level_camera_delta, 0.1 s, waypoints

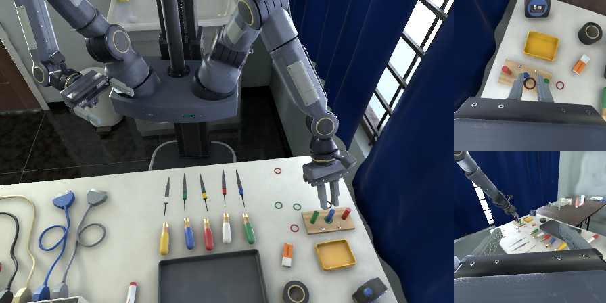R -291 536 603, 86 7 -51, -51 2 -86, 110. L 276 729 431, 19 83 -52, -94 0 -34, 23. Camera 1616, 0 77 64, 100 0 0

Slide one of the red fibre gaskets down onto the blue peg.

R500500500500500500500 L517500487500500499498
